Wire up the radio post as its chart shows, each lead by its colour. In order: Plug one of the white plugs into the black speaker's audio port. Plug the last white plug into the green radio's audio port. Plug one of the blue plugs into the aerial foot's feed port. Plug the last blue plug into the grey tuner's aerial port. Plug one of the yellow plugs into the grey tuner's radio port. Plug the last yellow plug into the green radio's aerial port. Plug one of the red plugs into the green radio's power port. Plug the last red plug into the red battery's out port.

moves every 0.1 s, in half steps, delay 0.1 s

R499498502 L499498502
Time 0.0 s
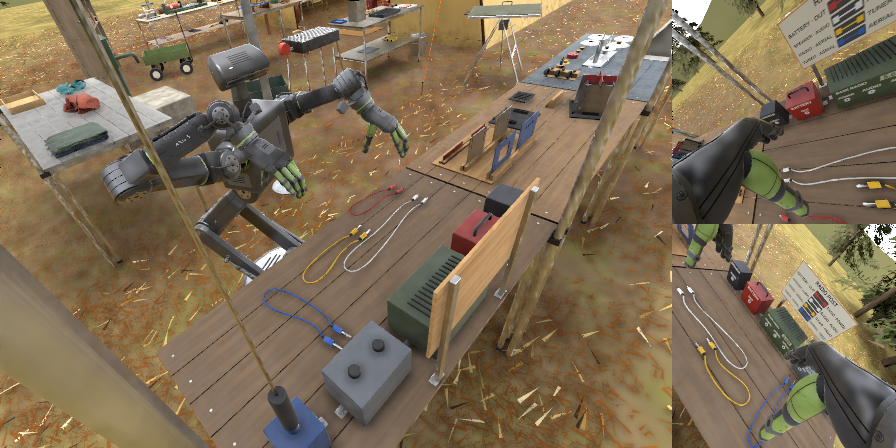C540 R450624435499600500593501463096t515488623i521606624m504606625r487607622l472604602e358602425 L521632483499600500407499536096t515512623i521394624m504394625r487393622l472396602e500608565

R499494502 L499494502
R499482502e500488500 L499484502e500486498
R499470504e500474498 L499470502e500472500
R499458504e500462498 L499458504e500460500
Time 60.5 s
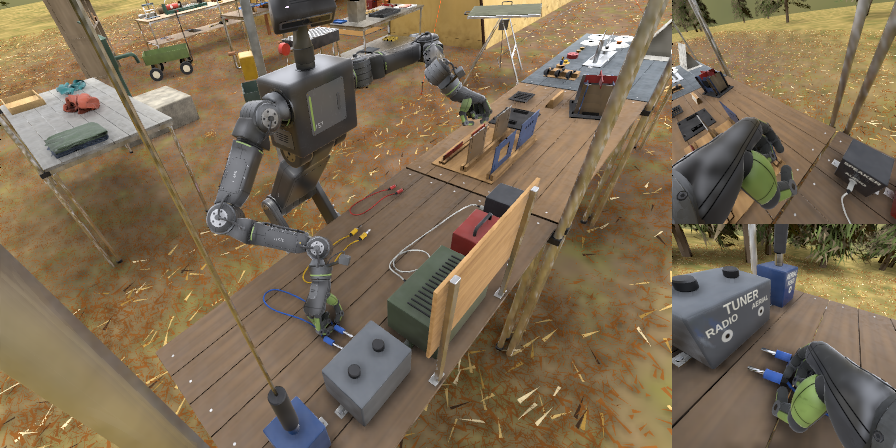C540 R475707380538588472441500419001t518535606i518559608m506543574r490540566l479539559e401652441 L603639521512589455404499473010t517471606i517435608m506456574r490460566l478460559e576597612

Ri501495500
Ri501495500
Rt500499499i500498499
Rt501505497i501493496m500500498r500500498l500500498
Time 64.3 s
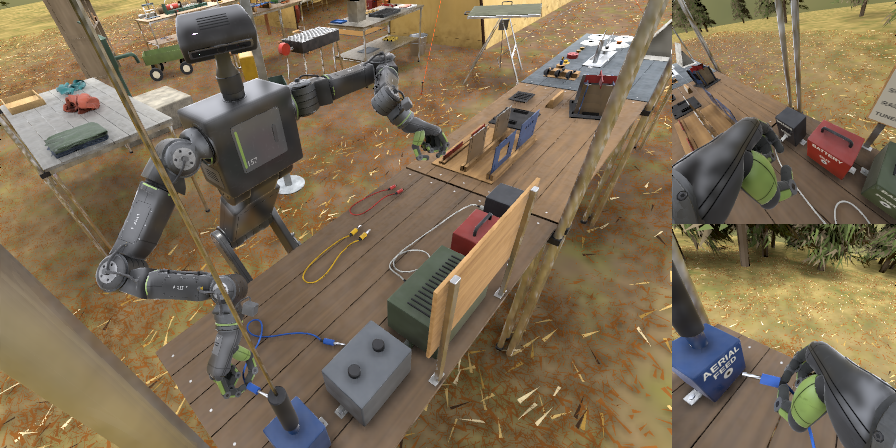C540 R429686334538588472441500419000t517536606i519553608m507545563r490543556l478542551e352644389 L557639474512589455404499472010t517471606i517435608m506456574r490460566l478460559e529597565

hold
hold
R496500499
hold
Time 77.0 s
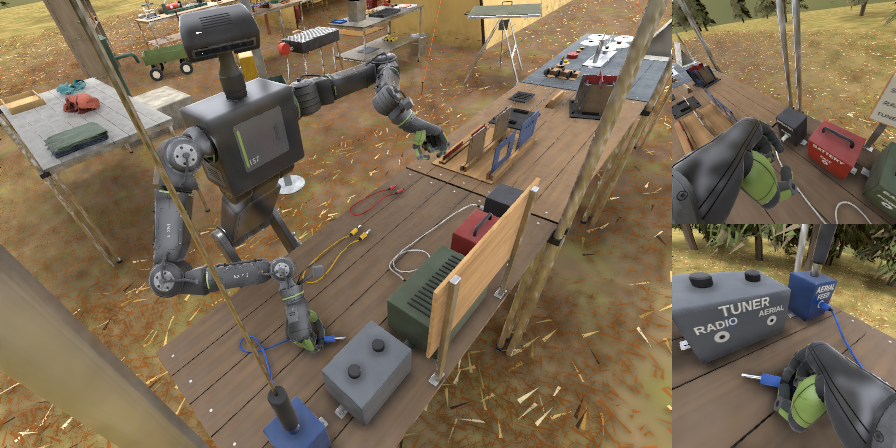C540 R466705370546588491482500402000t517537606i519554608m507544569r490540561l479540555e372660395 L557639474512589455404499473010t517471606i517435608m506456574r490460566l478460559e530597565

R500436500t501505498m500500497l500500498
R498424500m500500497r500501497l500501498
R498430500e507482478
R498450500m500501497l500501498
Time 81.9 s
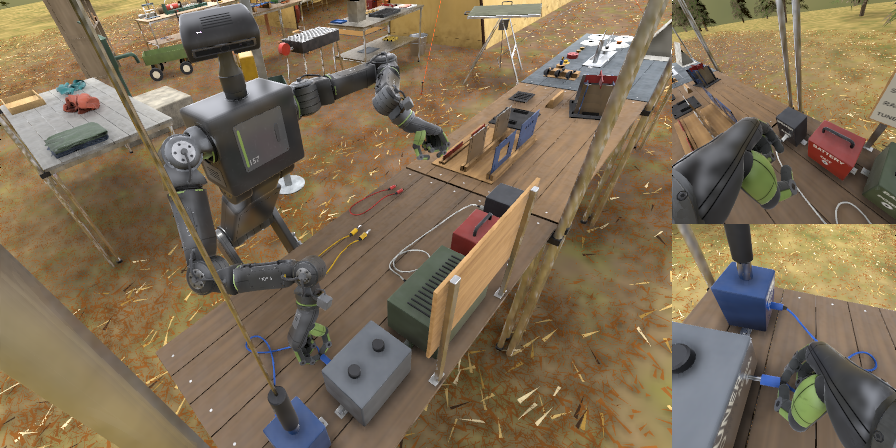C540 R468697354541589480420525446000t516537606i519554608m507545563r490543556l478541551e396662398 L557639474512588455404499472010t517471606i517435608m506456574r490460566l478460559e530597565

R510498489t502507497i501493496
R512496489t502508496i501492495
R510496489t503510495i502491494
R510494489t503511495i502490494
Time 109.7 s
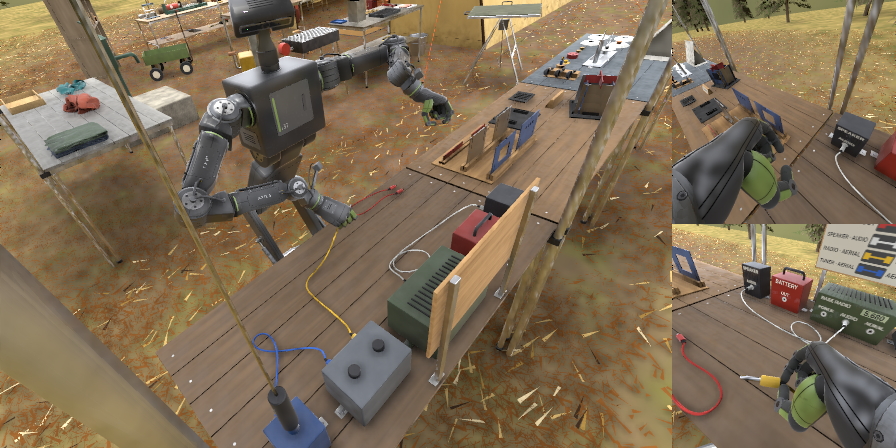C540 R487686471525588540585501447000t517536606i520553608m506545563r490541556l478541551e390628426 L573639527512589455404499472010t517471606i517435608m506456574r490460566l478460559e546597618

B500501500
B503508500
B508521500
B513534500
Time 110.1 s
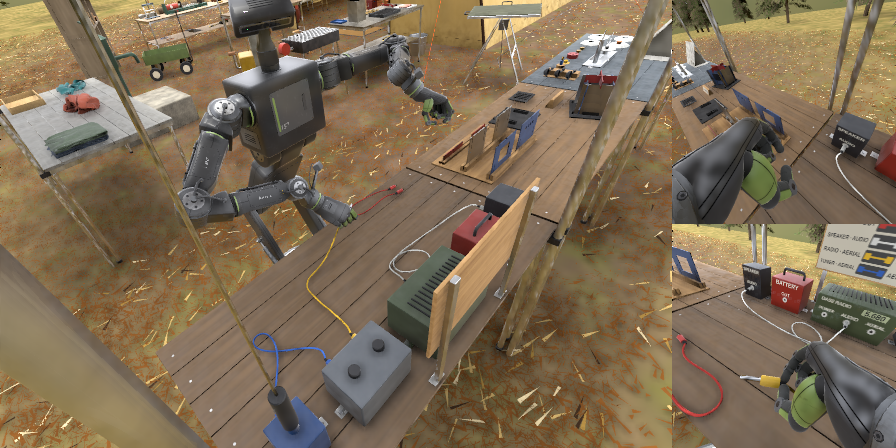C540 R490686472525588541585500447000t517536606i520553608m506545563r490542556l478542551e393628427 L575638528513589455404500472010t517471606i517435608m506456574r490460566l478460559e550597620

B517544499
B519549499
R502498501498500500500 B519549500
R495498497 B516542500
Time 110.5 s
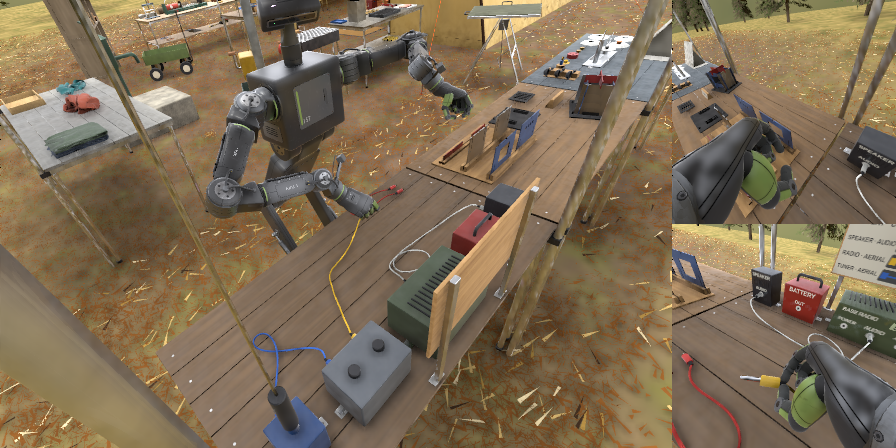C540 R509686481524588540585501447000t517536606i520553608m506545563r490542556l478542551e408628434 L595639537512589455404499472010t517471606i517435608m506456574r490460566l478460559e564597627

B512531499
B507517500
hold
hold
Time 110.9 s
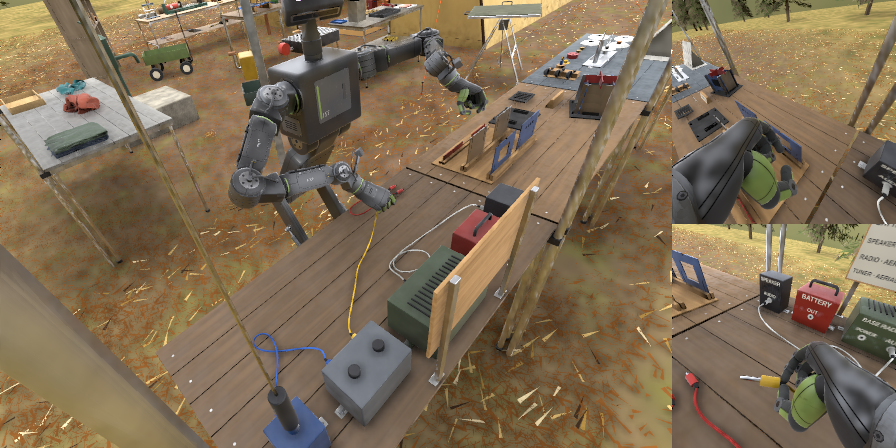C540 R520686486524588540585500447000t517536606i520553608m506545563r490542556l478542551e421627441 L606639542512588455404499473010t517471606i517435608m506456574r490460566l478460559e579597633

hold
hold
hold
hold
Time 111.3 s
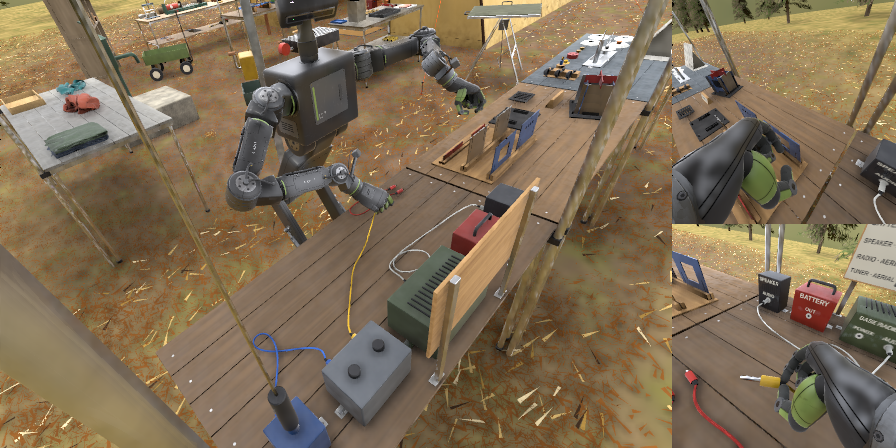C540 R519686485525588540585500447000t517536606i520553608m506545563r490542556l478542551e422628440 L605638542512589455404499472010t517471606i517435608m506456574r490460566l478460559e578597633

hold
hold
hold
hold
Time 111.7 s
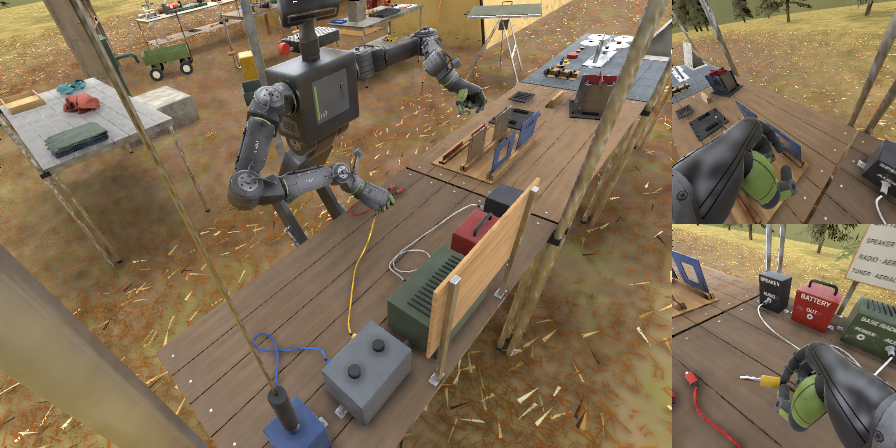C540 R519686485525588540585500447000t517536606i520553608m506545563r490542556l478542551e422628441 L606639542512589455404499473010t517471606i517435608m506456574r490460566l478460559e578597633

hold
hold
R493498487500508502500
R487498472500520502500
R478500452499534504500
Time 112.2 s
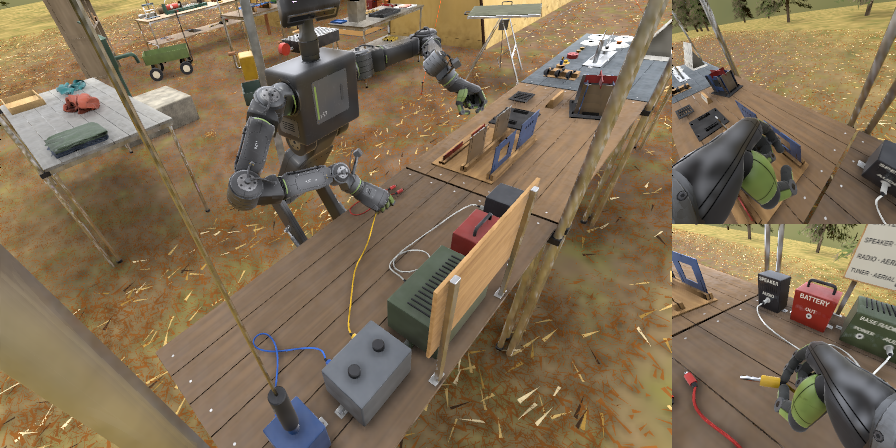C540 R519686483526588539582501443000t517536606i520553608m506545563r490542556l478542551e420628441 L606639542512589455404499472010t517471606i517435608m506456574r490460566l478460559e578597633

R469500433500548506500
R467502426502554508500
R466502422502554508500e480492503
R468500421502554508500t501507497i500494497r500501500e485490499
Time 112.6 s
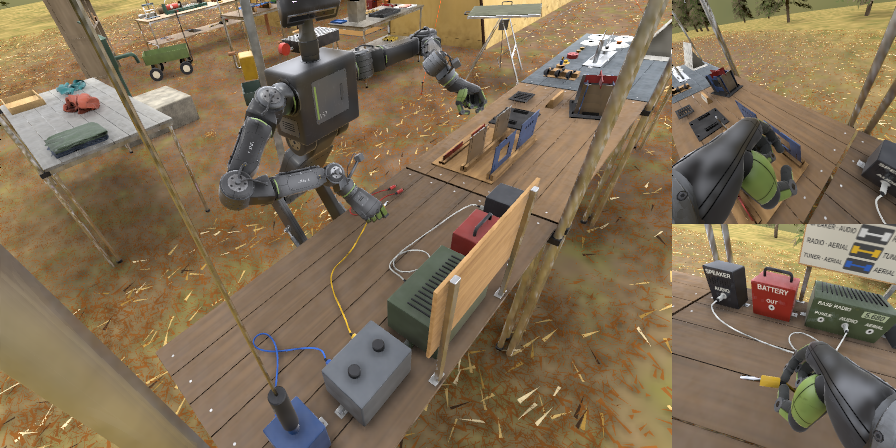C540 R513687469533590529557505418000t517536606i520553608m506545563r490542556l478542551e414627442 L605639542512589455404499473010t517471606i517435608m506456574r490460566l478460559e578597633

R469500423502554508500t501506497i500495497e490494500
R467502424504554507500t502507497i501494497e494494500
R467502424506556507500t502506497i501495497
R467500424506556507500
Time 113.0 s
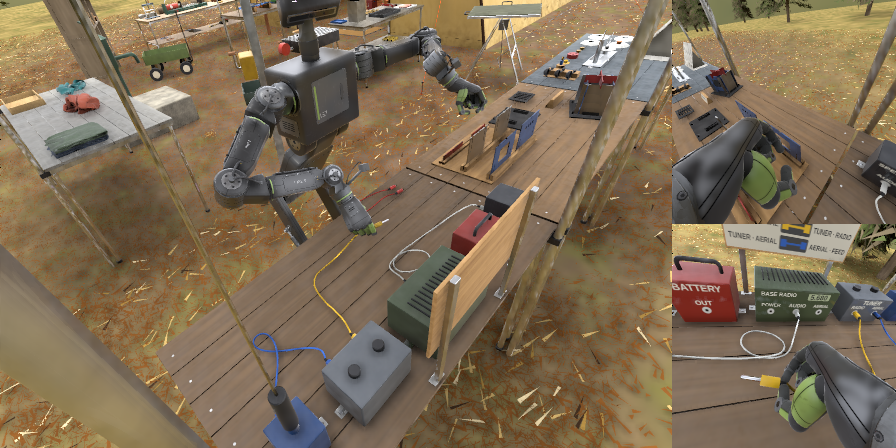C540 R506688451538591516518510402000t517536606i519553608m506545563r490543556l478542551e412626442 L605639542512589455404499473010t517471606i517435608m506456574r490460566l478460559e578597633

R469500425506554507500t502507497i501494497
R469502423505554505500t501506497i501495497
R469502425505554505500i501494497
R469500425507554504500i501495497
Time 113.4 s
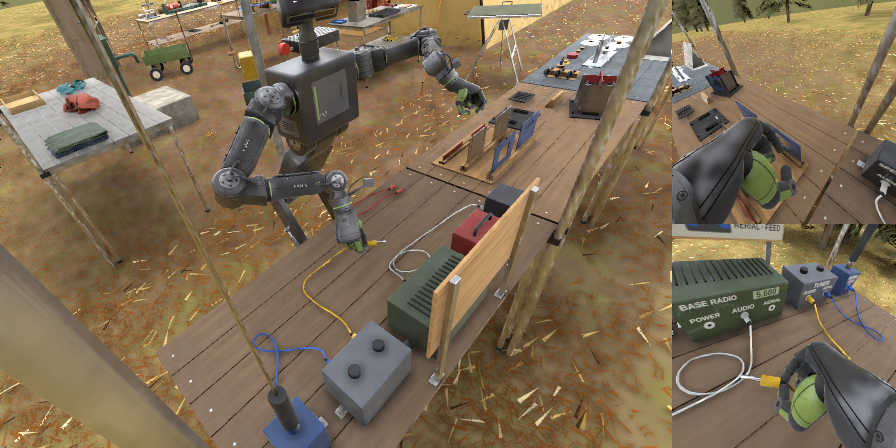C540 R499688433539592505476515404000t517536606i519553608m506545563r490543556l478542551e412626442 L605639542512589455404499473010t517471606i517435608m506456574r490460566l478460559e578597633

R471502425509554502500e513496495
R478510421508554500500e523500494
R491520422506554500500
R509530436506554500500
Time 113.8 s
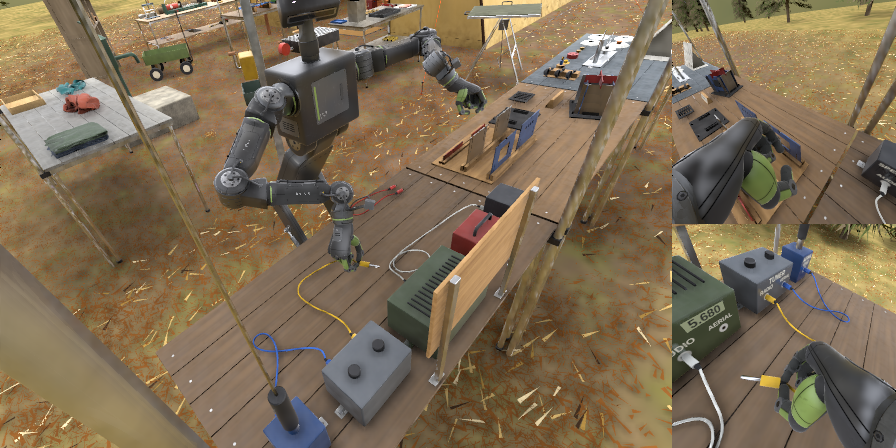C540 R493690416538593495440520423000t517536606i519553608m506545563r490543556l478542551e417627441 L605638542512589455404499473010t517471606i517435608m506456574r490460566l478460559e578597633

R521536452508550500500t502507497i501494497
R521530470506538500500t502508496i501492496
R517518484502526500500t502509495i502491495
R510508491500512498500t502508496i502493496
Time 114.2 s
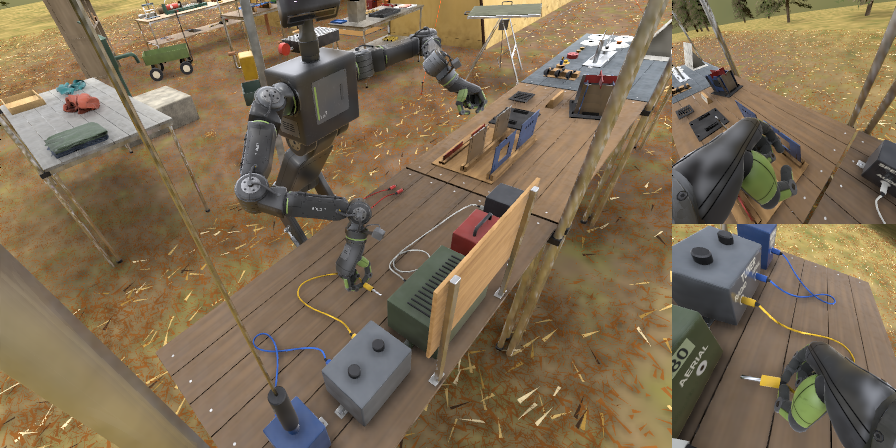C540 R497698406534593488418523448000t517536606i519553608m506545563r490543556l478542551e430632442 L606639542512589455404499473010t517471606i517435608m506456574r490460566l478460559e578597633

R506500492t501506497i500495497
R505498495500500500500
hold
R500498498
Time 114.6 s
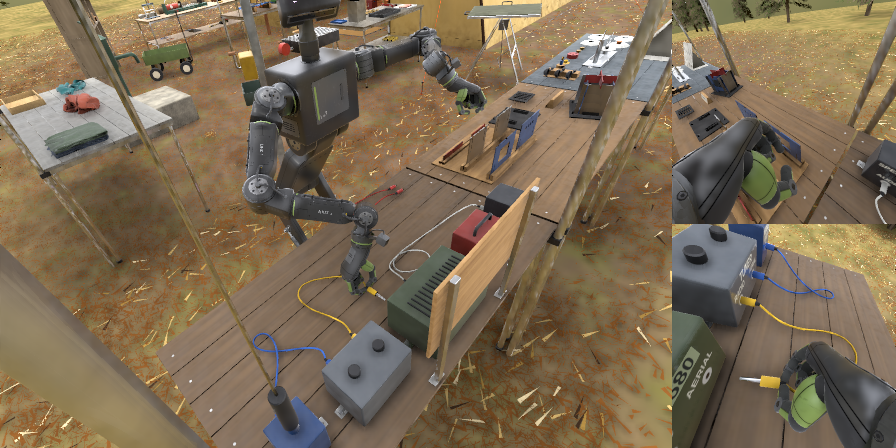C540 R499699404534593486416524451000t516536606i519553608m506545563r490543556l478542551e432633442 L605639542512589455404499473010t517471606i517435608m506456574r490460566l478460559e578597633

R500496500
hold
hold
R498498500
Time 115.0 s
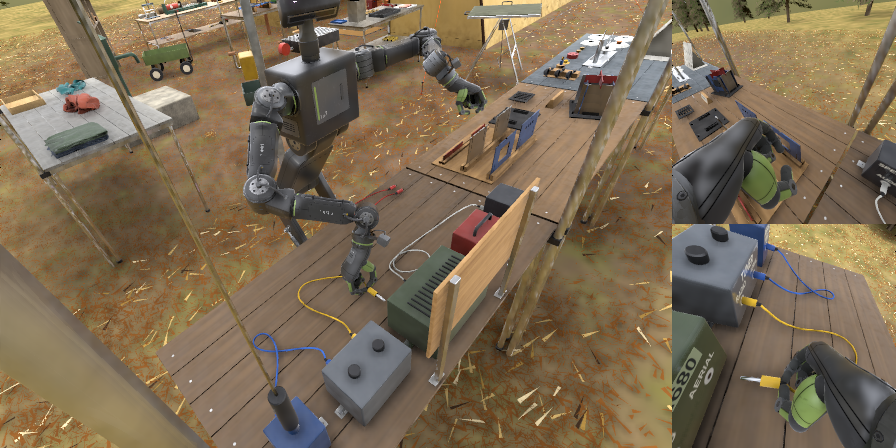C540 R499698404534593486416523451000t516536606i519553608m506545563r490543556l478542551e432633442 L605639542512589455404499473010t517471606i517435608m506456574r490460566l478460559e578597633

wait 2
R511496493497500497500
R521494485494500493500
R527492483492500494500
R525492484492500494500
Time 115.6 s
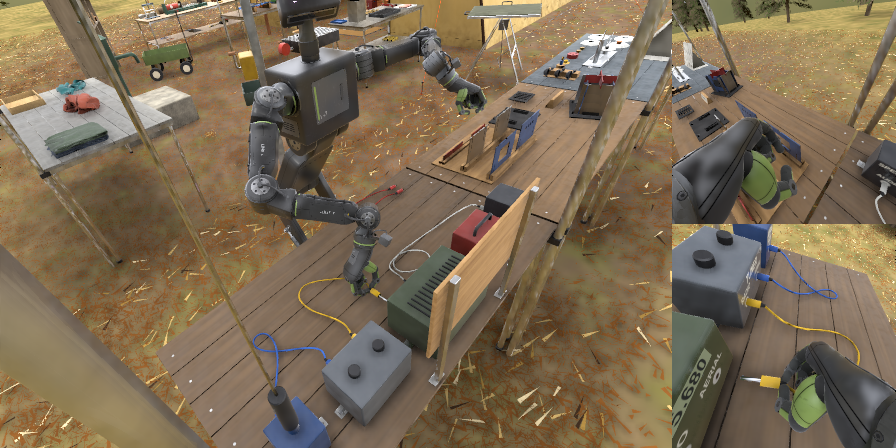C540 R502698402537592484417525450000t516536606i519553608m506545563r490543556l478542551e435633442 L605639542512589455404499473010t517471606i517435608m506456574r490460566l478460559e578597633

R517496485
R510498489e514494499
R506498492
R505496495
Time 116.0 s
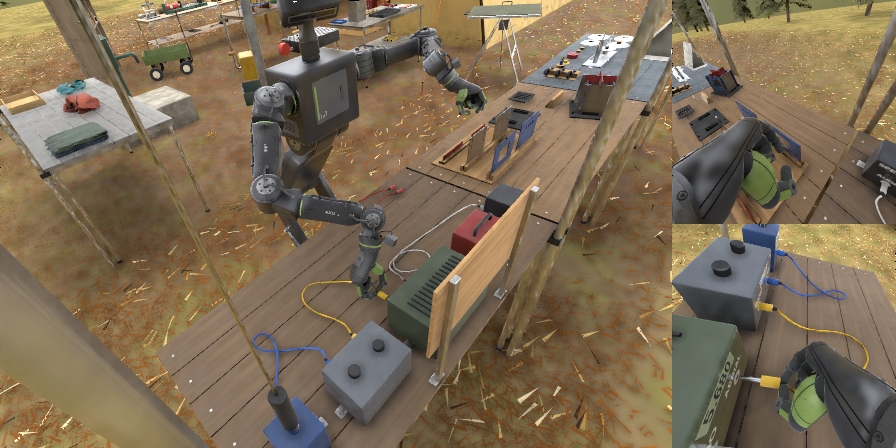C540 R506698399539590482417525450000t516536606i519553608m506545563r490543556l478542551e437633442 L605639542512589455404499473010t517471606i517435608m506456574r490460566l478460559e578597633

R503498495
R505498497
hold
hold
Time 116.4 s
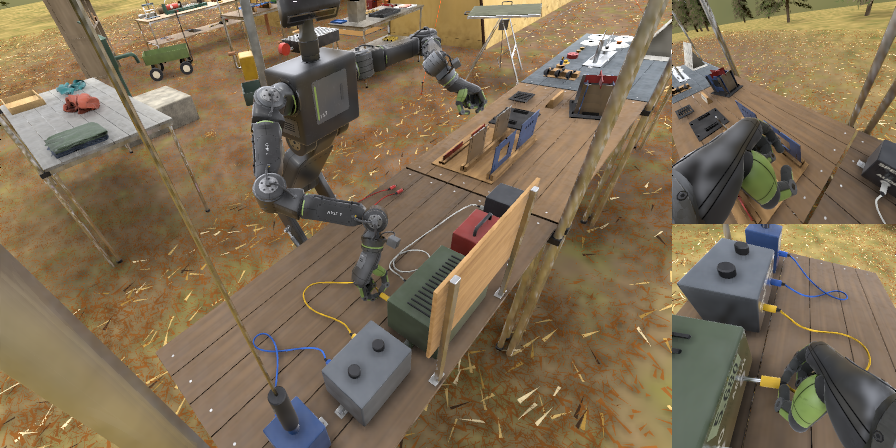C540 R508697397539590482417525450000t516536606i519553608m506545563r490543556l478542551e439633442 L605639542512589455404499473010t517471606i517435608m506456574r490460566l478460559e578597633

hold
R499498496
R502498493498500499500
R507498494
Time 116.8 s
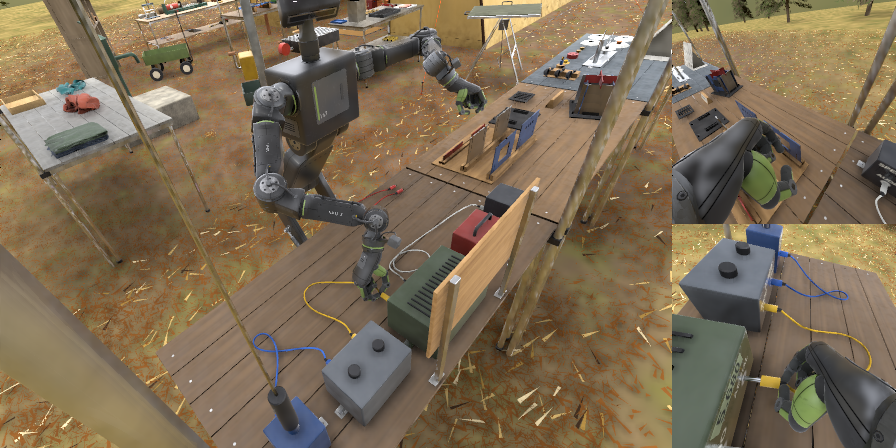C540 R508697397539590481417525450000t516536606i519553608m506545563r490543556l478542551e440633442 L605639542512589455404499473010t517471606i517435608m506456574r490460566l478460559e578597633

R509498494
R508496492
R510496491t502507497i501493497
R512496491500500498500t503508496i502492496
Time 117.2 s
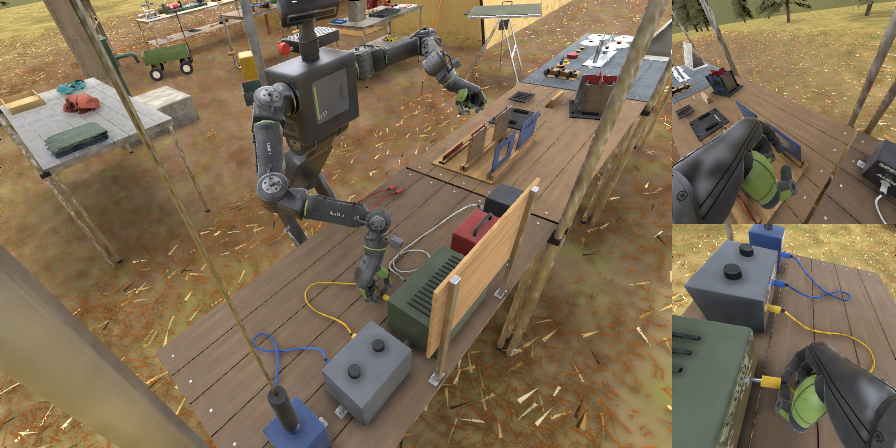C540 R509697396539590481417525449000t516537606i519553608m506545563r490543556l478542551e441633442 L605639542512588455404499473010t517471606i517435608m506456574r490460566l478460559e578597633

R512494491t503509496i502491495
R512494491t503510495i502490494
R517492487t502511494i500489494
R519492485t502512494i500489494
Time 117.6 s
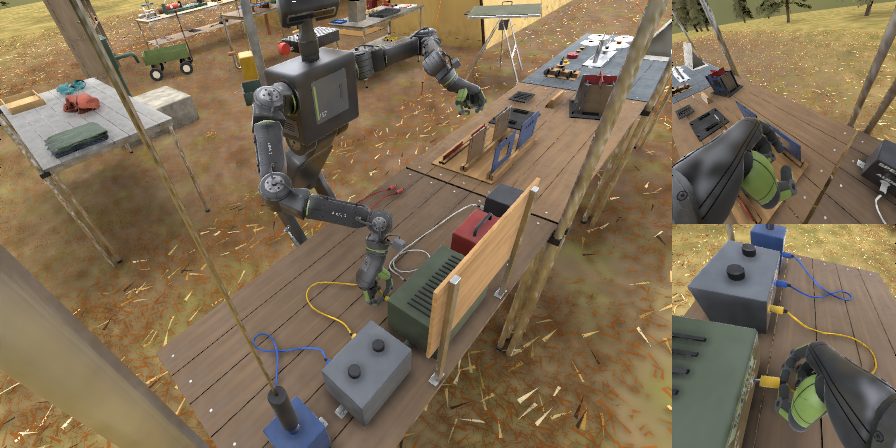C540 R510698394539590481417525450000t516537606i521553607m506545563r490543556l478542551e443633443 L605638542512588455404499473010t517471606i517435608m506456574r490460566l478460559e578597633

R517494485
R514494488
R513492493
hold
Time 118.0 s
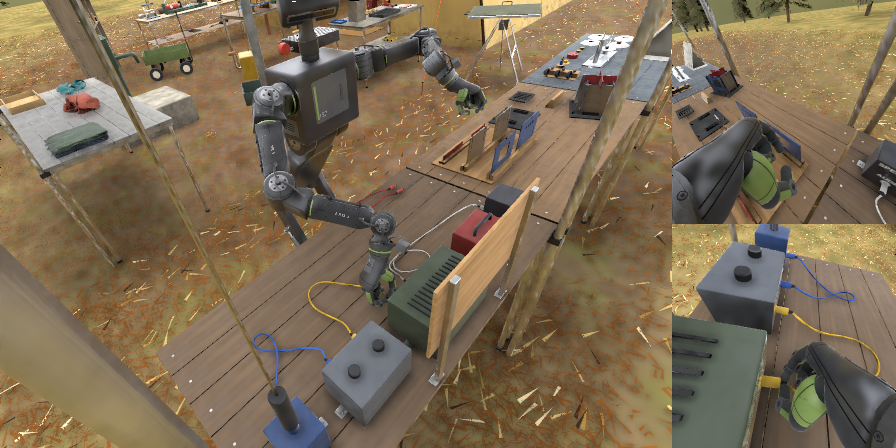C540 R512698393539590481417525450000t516537606i520553608m506545563r490543556l478542551e446633443 L605639542512588455404499473010t517471606i517435608m506456574r490460566l478460559e578597633

hold
hold
R514492490
R518490489
hold
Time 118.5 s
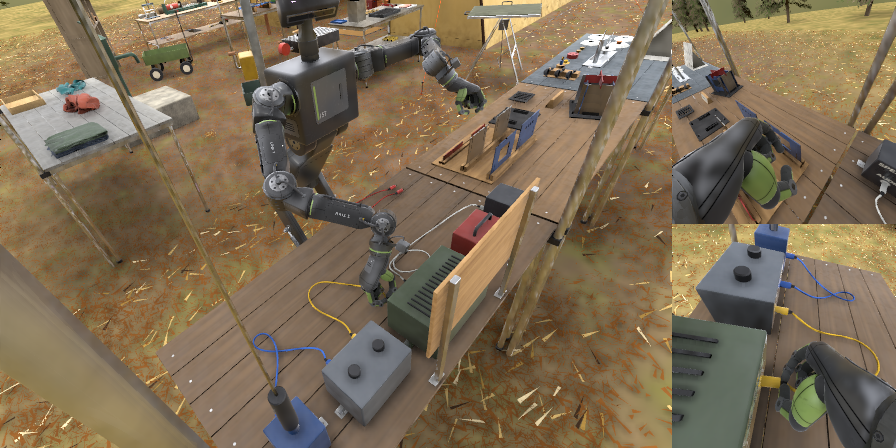C540 R512697393538590481417525450000t516538606i520554608m506545563r490543556l478542551e446633443 L605638542512588455404499473010t517471606i517435608m506456574r490460566l478460559e578597633

hold
R510494491
R501496498
R498496499
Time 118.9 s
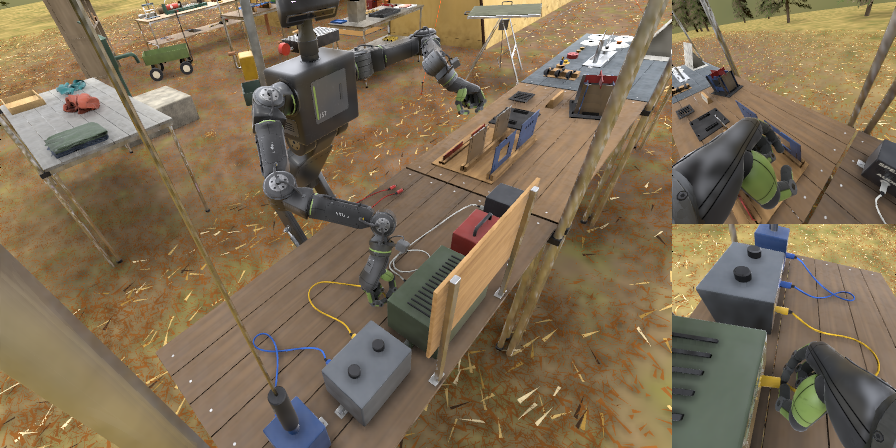C540 R512697393539590480417525450000t516538606i520554608m506545563r490543556l478542551e446633443 L605638542512588455404499473010t517471606i517435608m506456574r490460566l478460559e578597633

R494498501
hold
hold
Rt502508495i500491495
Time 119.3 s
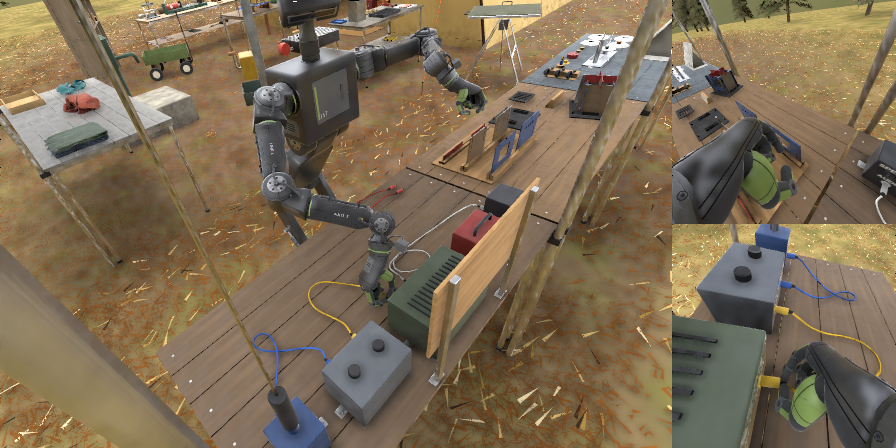C540 R512697393540590480418525449000t516537606i520553608m506545563r490543556l478542551e444633443 L606639542512589455404499472010t517471606i517435608m506456574r490460566l478460559e578597633

Rt502505497i500494497
Rt502506497
hold
Rt502505497i500495497m500500501l500500501
